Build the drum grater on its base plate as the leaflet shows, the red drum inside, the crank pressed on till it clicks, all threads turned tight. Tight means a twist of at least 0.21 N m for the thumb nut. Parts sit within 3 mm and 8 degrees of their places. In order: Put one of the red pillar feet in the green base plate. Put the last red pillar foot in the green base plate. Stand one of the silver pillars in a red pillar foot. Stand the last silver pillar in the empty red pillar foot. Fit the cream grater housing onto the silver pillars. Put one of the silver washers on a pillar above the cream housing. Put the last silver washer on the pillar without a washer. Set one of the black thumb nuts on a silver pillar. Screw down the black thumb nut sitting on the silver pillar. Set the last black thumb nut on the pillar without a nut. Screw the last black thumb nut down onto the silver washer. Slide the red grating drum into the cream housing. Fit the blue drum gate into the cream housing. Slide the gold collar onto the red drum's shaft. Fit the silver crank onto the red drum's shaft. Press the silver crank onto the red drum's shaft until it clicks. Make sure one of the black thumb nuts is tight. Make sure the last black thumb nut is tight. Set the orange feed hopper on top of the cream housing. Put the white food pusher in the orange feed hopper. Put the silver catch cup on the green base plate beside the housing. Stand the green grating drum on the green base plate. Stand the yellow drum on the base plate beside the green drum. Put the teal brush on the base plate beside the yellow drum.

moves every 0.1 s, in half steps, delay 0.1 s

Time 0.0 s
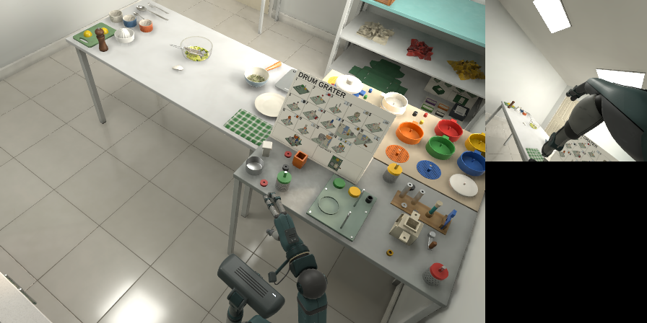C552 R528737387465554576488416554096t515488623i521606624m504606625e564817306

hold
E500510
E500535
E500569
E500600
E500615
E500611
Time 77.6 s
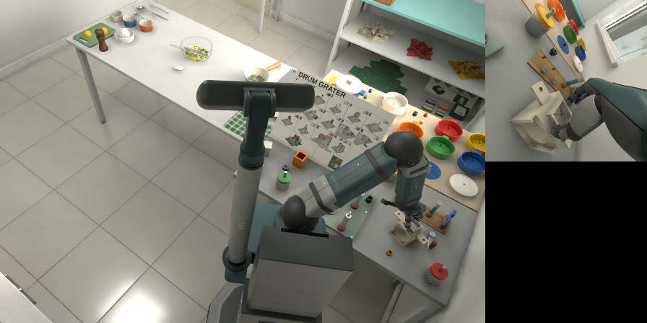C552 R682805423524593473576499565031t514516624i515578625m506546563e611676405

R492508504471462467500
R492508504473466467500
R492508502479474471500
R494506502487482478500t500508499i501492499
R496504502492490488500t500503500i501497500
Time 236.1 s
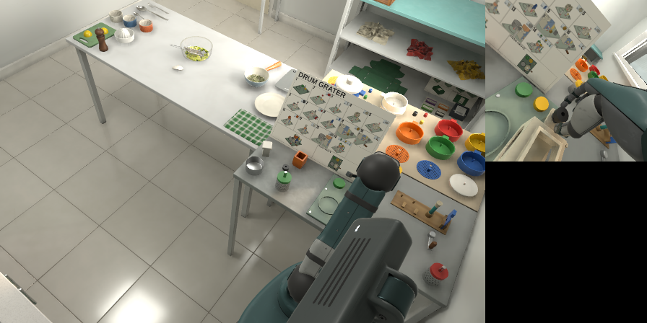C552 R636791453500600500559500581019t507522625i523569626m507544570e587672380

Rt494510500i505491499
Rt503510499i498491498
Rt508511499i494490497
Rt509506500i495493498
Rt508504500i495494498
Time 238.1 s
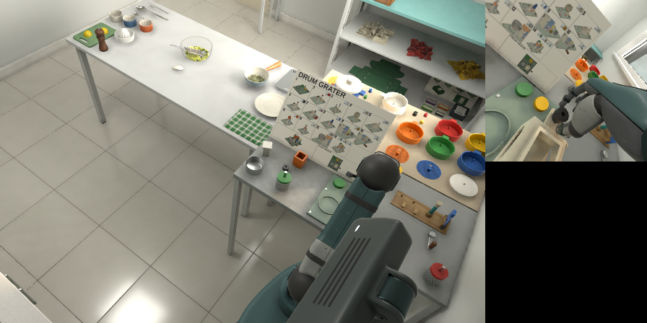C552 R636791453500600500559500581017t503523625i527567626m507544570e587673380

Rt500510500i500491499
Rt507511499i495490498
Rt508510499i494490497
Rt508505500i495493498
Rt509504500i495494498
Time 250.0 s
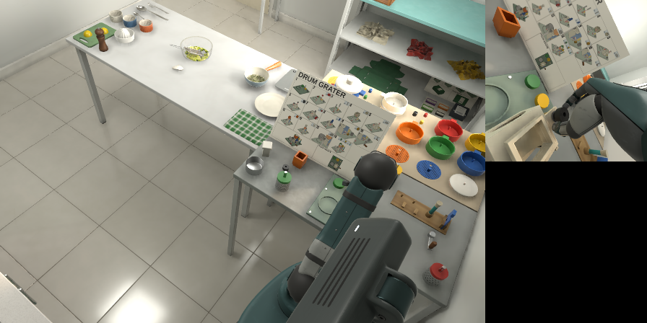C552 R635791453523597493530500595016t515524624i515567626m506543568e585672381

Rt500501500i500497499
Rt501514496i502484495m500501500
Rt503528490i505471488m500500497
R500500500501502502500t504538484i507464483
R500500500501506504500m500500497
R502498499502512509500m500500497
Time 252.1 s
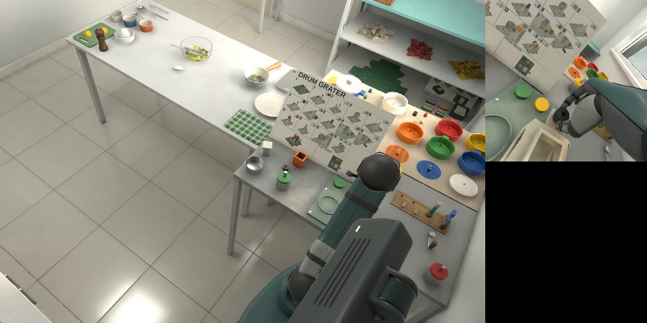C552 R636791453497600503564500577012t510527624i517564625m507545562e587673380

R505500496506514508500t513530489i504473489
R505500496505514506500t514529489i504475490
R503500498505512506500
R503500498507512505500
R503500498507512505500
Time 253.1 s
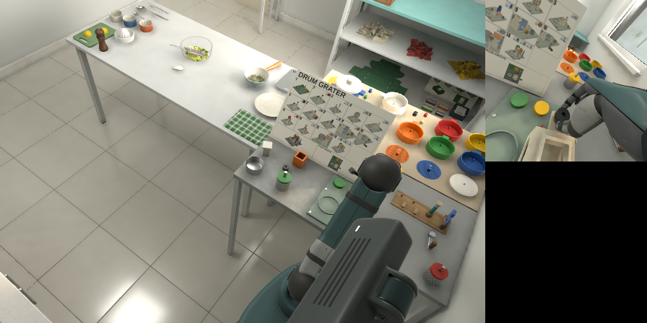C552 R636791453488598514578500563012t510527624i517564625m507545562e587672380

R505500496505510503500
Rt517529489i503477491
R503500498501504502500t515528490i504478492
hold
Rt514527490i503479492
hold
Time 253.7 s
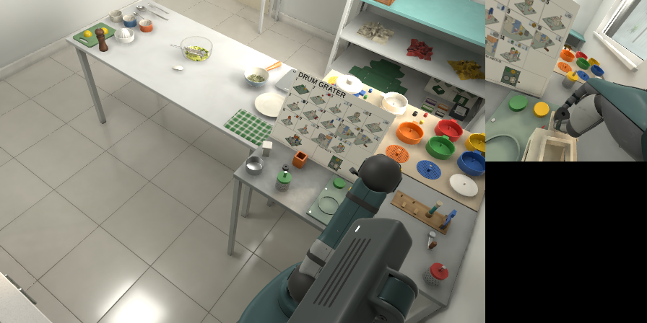C552 R636791453487598518581500559013t515526624i516564625m507545562e587672380

hold
Rt503513497i501489497
R502498496t492498500i501500500
R502498496t492496500i500503500
Rt494494500i501504500
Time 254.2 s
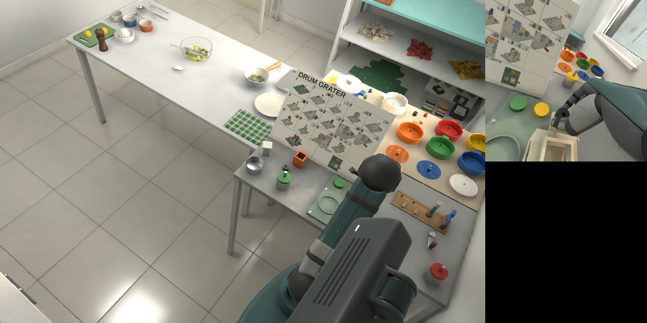C552 R636791453487598518581500559014t520526624i515565625m507545562e587672380

Rt496493500i500507500m500499503
Ri500508500m500499506
Rt499498500i499504500
Rt500501500m500500506
R500498500m499500506
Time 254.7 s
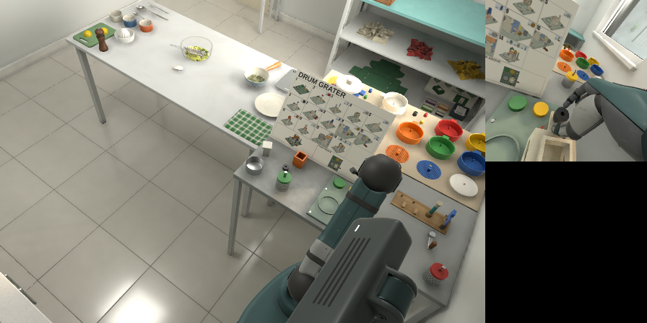C552 R636791453487598518581500559024t515519624i515573625m507544568e587672379

R500496500
R500494500m500499503
R500490500m500500502
R500488500
R500488500
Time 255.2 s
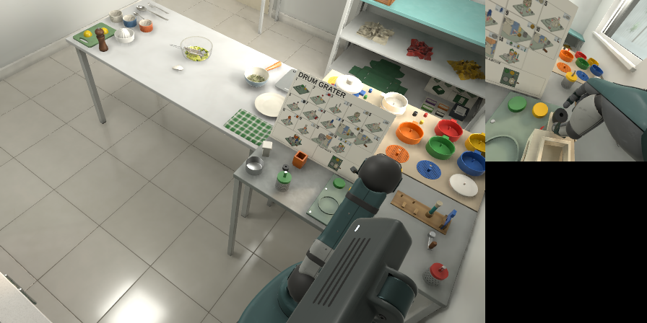C552 R636789453487598518581500559022t515520624i515573625m506543574e587672379

R500490500
hold
hold
hold
R498500501495490494500t500502500i500498500
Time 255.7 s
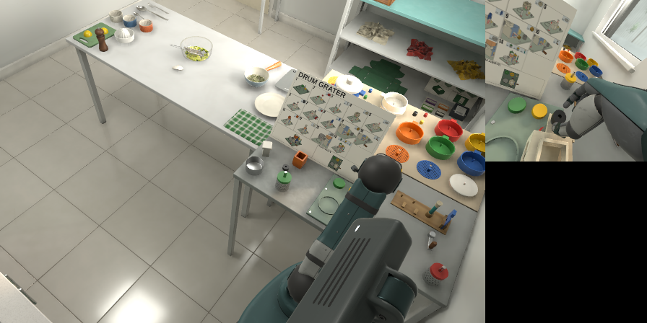C552 R636788453487598518581500559022t515520624i515573625m506544574e586671378

R497500502490478487500t501508499i501492499m500500498
R495500504485468481500t501504500i501496500m500500499
R497498505481460476500t500499500i500501500m500500501
R497498505479454473500
R494500505479452473500m500500501
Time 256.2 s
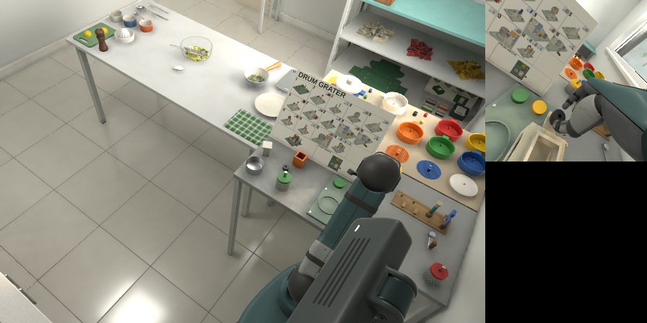C552 R636788453499600504563497577018t516524624i516570625m506543574e586671378

R492500503480456475500
R494502502484464480500
R497512502490478487500
R498522501495490494500t500505500i500495500
R498518501i500491500
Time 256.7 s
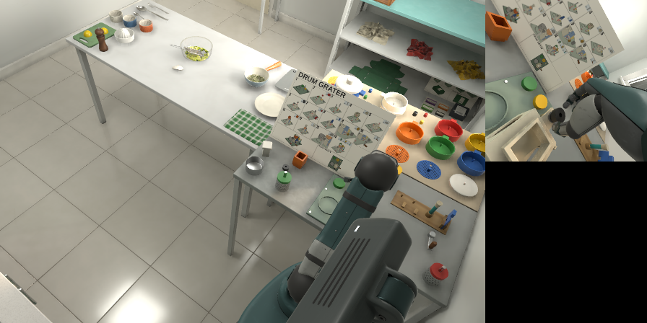C552 R635789453517598493536500593021t515522624i515572625m506543574e585671380

Ri500496500
Rt500499500i500495500
R500500500500500500500t501506499i501494499
Rt502521494i503479493m500500497
Rt504534487i506468485
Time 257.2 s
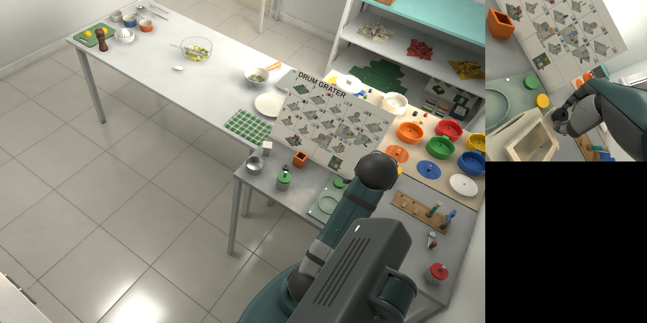C552 R635791453518598493536500593014t515525624i515566626m506543574e585672381

Rt504537485i506466483m500500497
Rt505537485i506465483m500500497
R502500499502506503500m500500497
R502500499505514509500t506537484i506466483m500500497
R503500500505518513500t506536485m500500497
R504500499505520513500t507535486i505467485m500500497
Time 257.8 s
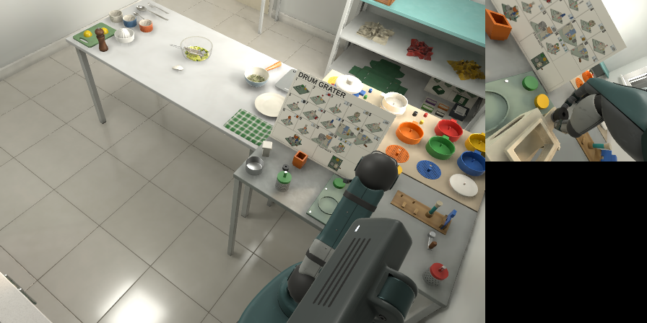C552 R635791453515599494540500592012t513527624i517564625m506544569e586672381

R503500498507520512500t508534487i505469486m500500497
R505500496507520512500t509533487i505470486m500500497
R503500498506518511500t508531488i505471488
R502500499506516508500t509530489i505473489m500501498
R502500499506514508500t509529489
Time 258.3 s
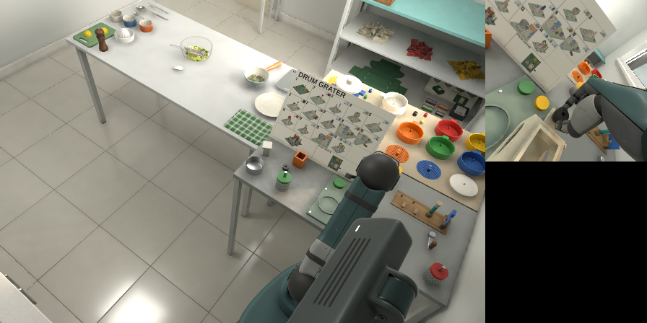C552 R636791453503600498555500584012t511527624i516564625m506544564e586673381

R502500499505514506500t510529490i504474489m500501499
R502500499505512506500t511528490i505475490
R503500498505512506500
R503500498505512506500i503475490
R500500500505512506500t511533487i497469485
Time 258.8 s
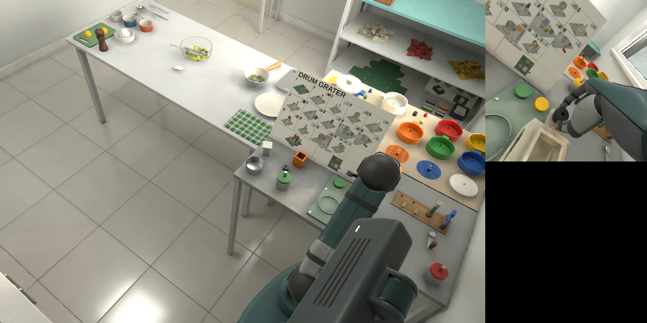C552 R636791453497600503564500577012t512527624i524563625m507545563e587673380

R501500502507512505500t511536484i497466482
R505500496507514505500t512536485i504467484
R505500496508514507500t512534486i504470486
R503500498505512506500t512532488i504472488
R505500496505512506500t513530489i504474489
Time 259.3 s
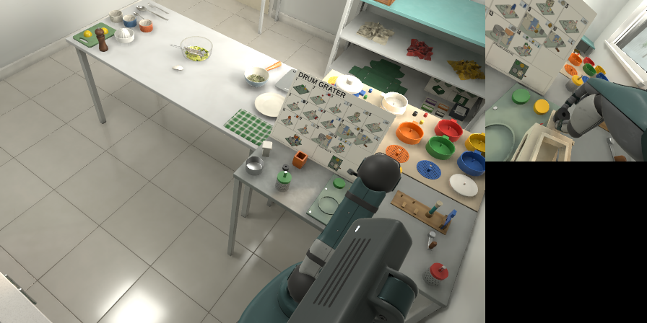C552 R635791453492599509572500569012t512527624i516563625m507545563e587672380

R505500496507512505500t513529489
R505500496507512505500i503475490
R505500496507512505500t514528490i504476491
R505500496507512505500
R503500498507510505500i501474489
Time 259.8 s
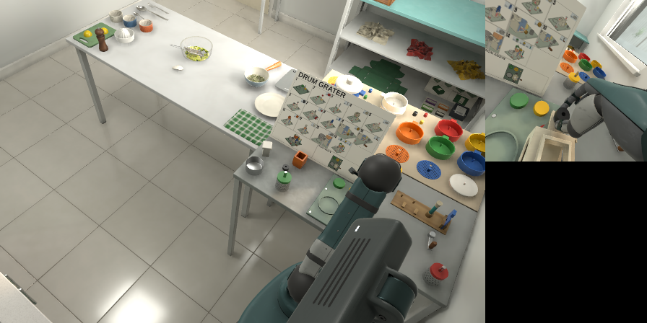C552 R636791453488598515578500562012t512527624i519564625m507545563e587672380

R502500499505510503500t513530488i500472487
R502500499505508503500
R503500498504506502500i504474489
Rt515529489i504476490
Rt516528490i504478491
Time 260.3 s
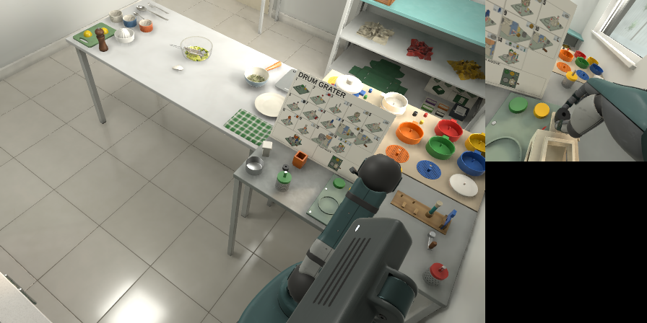C552 R635791453486597520582500557012t512527624i515564625m507545563e587672379

Rt516527491i504478492
Rt516526491i504478492
Rt511526491
Rt500520492i503478491
Rt495515495
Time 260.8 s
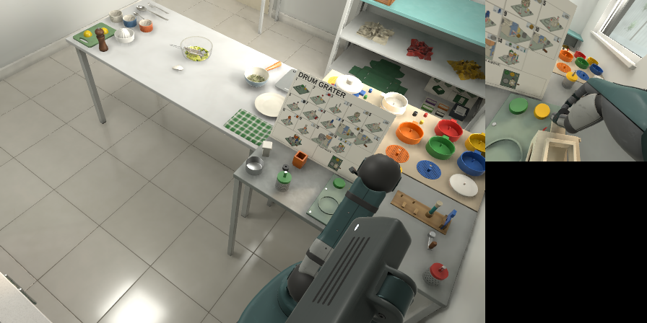C552 R635791454487597521582499557005t528534622i516563625m507545563e587672380

R499500498500500500500
Rt494516495
hold
Rt494517494
R502498493t496510497i502487496
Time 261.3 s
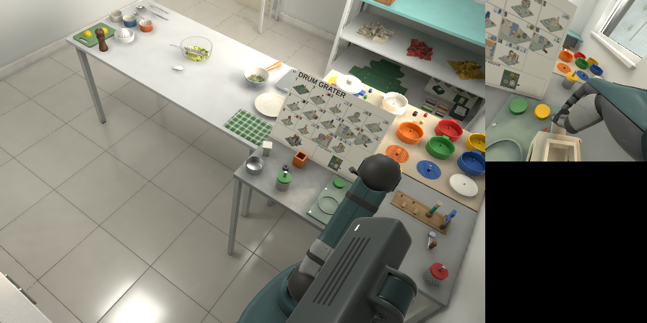C552 R635791454487597521582499557005t526533623i515562624m507545563e587672380

R505498491498502501500t499502500i500498500
R507498489t500498500i500502500
R505496491t500497500i500503500
R502494493t497493500i500507500m500500502
R502488496t491491501i500508500
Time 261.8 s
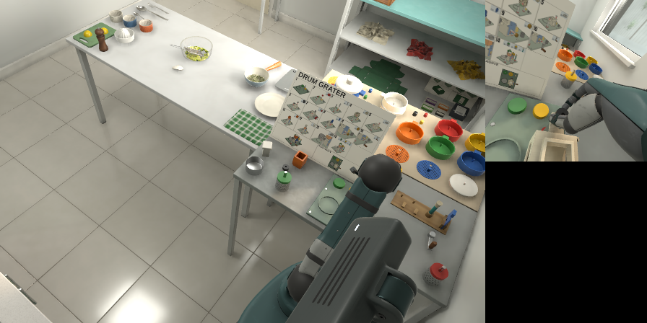C552 R636791453486597520583500556011t529529623i515566625m507545563e587672379

R500486497t488491501i500507500m500498507
R500488500t487493500i500503500m500498508
R498490501t494498500m500499507
Rt498501500m500501505
hold
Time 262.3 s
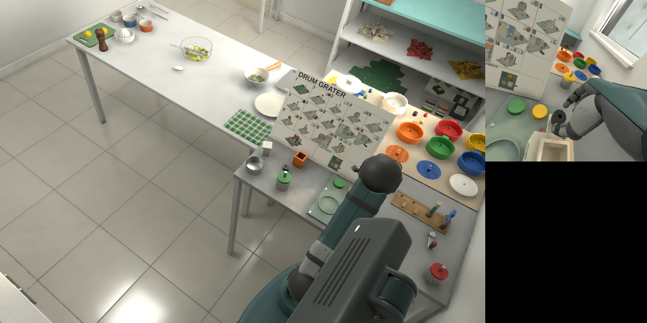C552 R636788453486597520583500556024t515519624i515573625m507543572e586671378

hold
R498500501495490494500t500502500i500499500
R497500502490478487500t500505500i500496500
R497500505484466480500t500501500i500501500
R498500504479456476500t501508499i501493499m500500499
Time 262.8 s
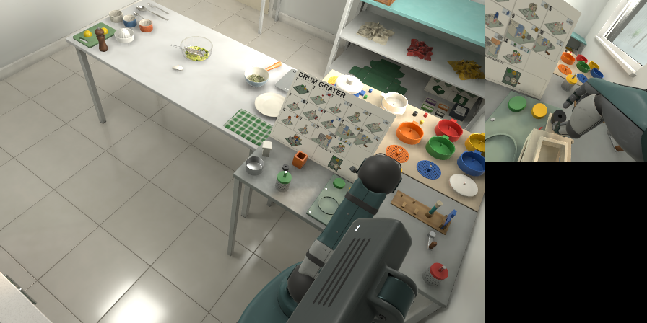C552 R636788453490598515577498564019t515523624i515571625m507544574e586671378

R497498505476452473500t500498500i500501500m500500501
R495498504478452472500
R494500502479454473500
R494502502483460478500
R495512504489476486500
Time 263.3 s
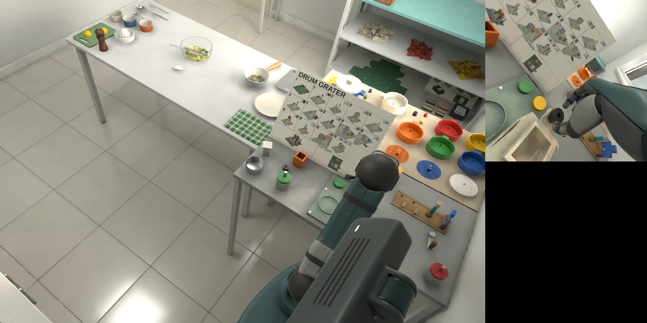C552 R636788453513599495543499590020t515522624i515571625m507544575e585671379

R498522501495488494500t500505500i500495500
R500518500t500510500i500490500
R500508500t501509499i501493499m500500499
Rt502520494i503482494m500500497
Rt504533487i505471487
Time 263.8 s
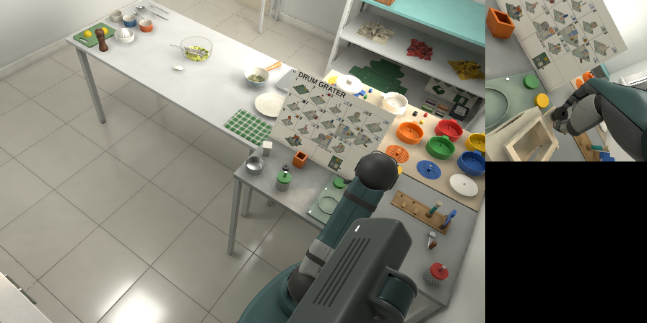C552 R636791453518598493536500593014t515526625i516567625m507544574e586672381

Rt504535485i505468485m500500497
Rt505537484i506467485m500500497
R500498503502506503500m500500497
R500498503505514509500t504536484m500500497
R501498502507518512500m500500497
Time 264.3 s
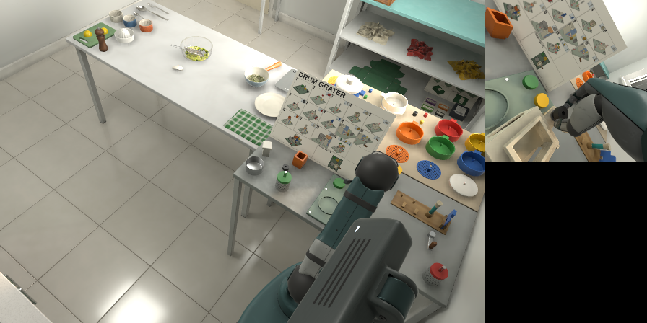C552 R636791453516598493538500592011t515528624i515565624m507544569e586673381

R501498502507520512500
R501498502507520512500m500500497
R503498500507520512500
R504498499506518511500t509536484m500500497
R504498499507516509500
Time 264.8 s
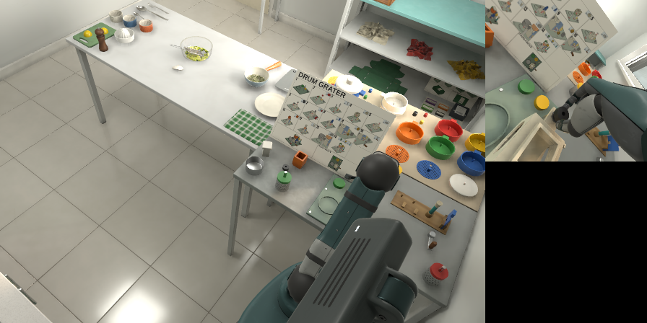C552 R636791453504600497554500584011t510528624i515565624m507544565e586673381

R503500500506514508500
R503500500506514508500t511535485i506469486m500501498
R503500500506514508500
R503500498505512506500t513534485i506471487
R503500498505512506500
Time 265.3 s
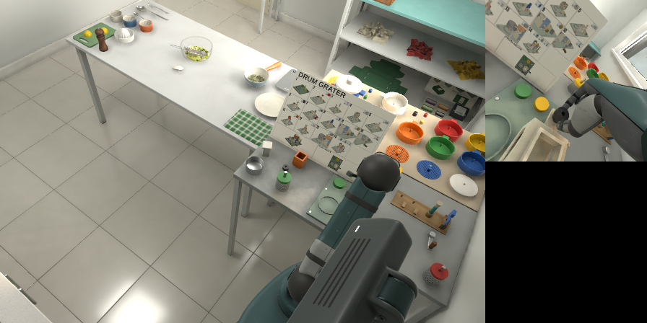C552 R636791453497600502563500577011t509528624i516564624m507545562e587673380

R503500498505512506500t514533486i505472488
R503500498508514507500
R503500498508514507500
R502500499505512506500t515534486
R502500499505512506500t515535485i504471487
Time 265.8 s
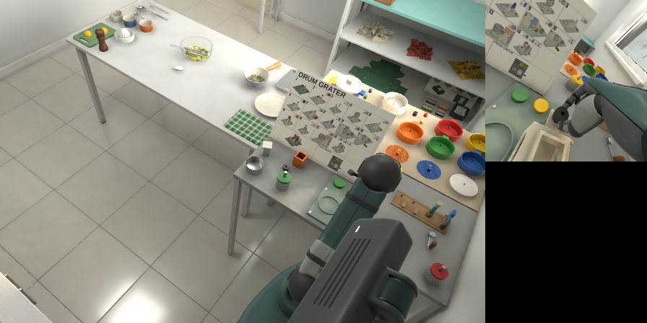C552 R636791453492599508571500570011t508529623i517564624m507545562e587672380

R503500498508514507500
R502500499508514507500t517535485i504470487
R502500499507512505500
R502500499507512505500t519535484i504469486
R502500499507512505500
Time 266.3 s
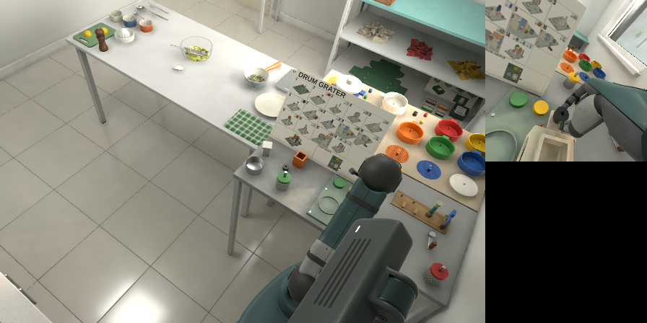C552 R636791453489598514578500563010t507529623i517564625m507545562e587672380

R502500499507510505500t521534485i504471487
R502500499505510503500t522533486i504473488
R502502499505510503500
Rt523532487i503474489
Rt522533486i502471487
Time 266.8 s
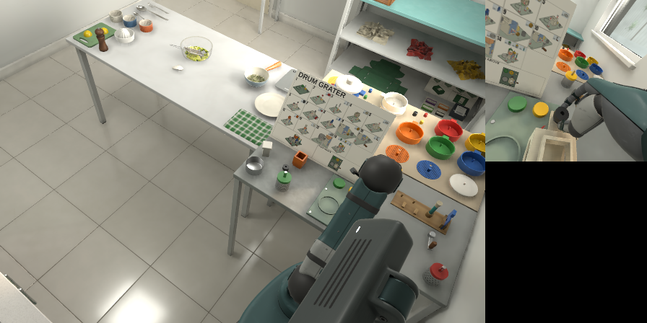C552 R636791452486597520582500557010t508529623i519565625m507545562e587672379

Rt519535484i503469486
R503500500t517537483i503468485
hold
R504500499t518536483i505471487
R500500500500500500500t518535484i505472488
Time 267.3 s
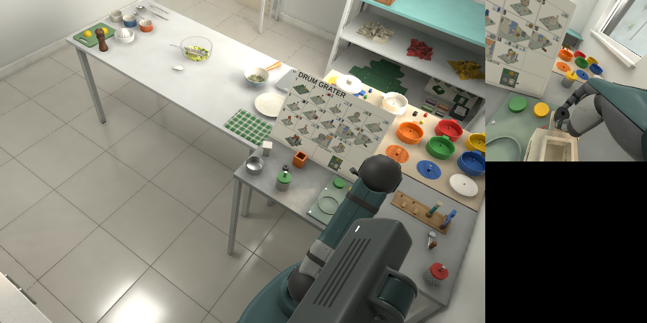C552 R636791453486597520582500557012t512528624i516565625m507545562e587672379

hold
hold
Rt511533485
Rt490526489i506469486
Rt489506499
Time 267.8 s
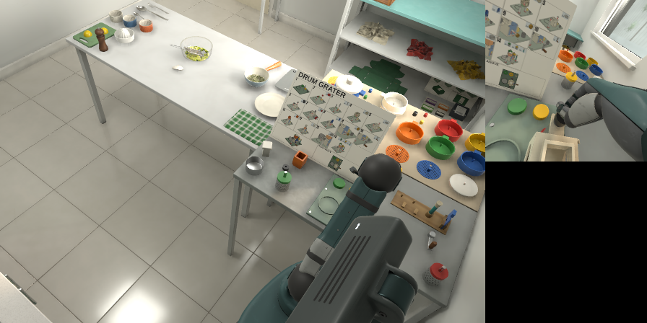C552 R637791454487597520582499557000t530558611i516559623m507545562e587672380

Rt491500503i505474488
Ri505473487
Ri505474488m500500501
R494498489498502501500t493488506i503485494m500500503
Rt491470510i499504501m500497506
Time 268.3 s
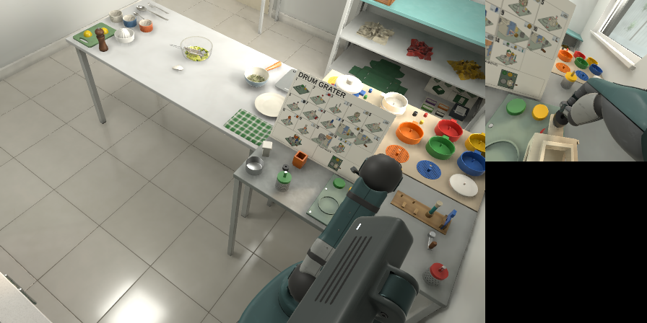C552 R637791454487597520582499557000t525560613i516558624m507545562e588672380

Rt490461510i498515502m499500507
Rt490461510i498516502m499499505
R493508491498500501500t489459509m500500503
R496514495t491464505i500504500m500500502
Rt490463505m500500502
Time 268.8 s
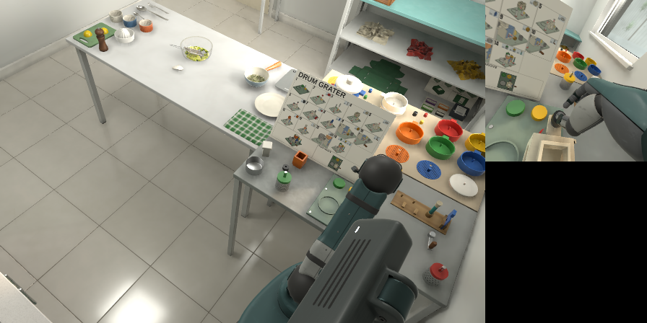C552 R637789453487597522583499556006t519537619i514574626m506543570e587671379

Rt490463504m500500502
Rt490463503m500500502
Rt490463503i500499500m500500502
R489520489t490462502m500500502
R487518487t489461501i500499499
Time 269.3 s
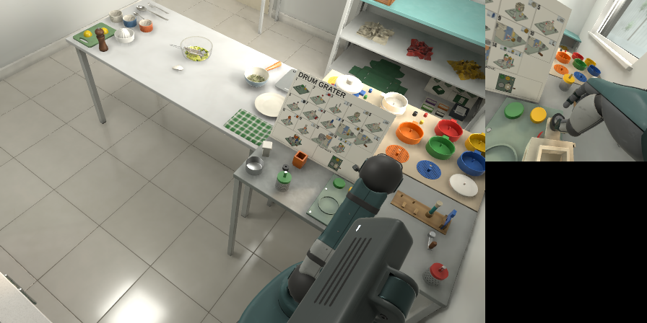C552 R638788454487597522583499556012t518532621i515574626m506543573e587671378

R487512487t489459500
R486508486t489457500
R486506486t489460498
R497496500t502505500
R501496502t507525502
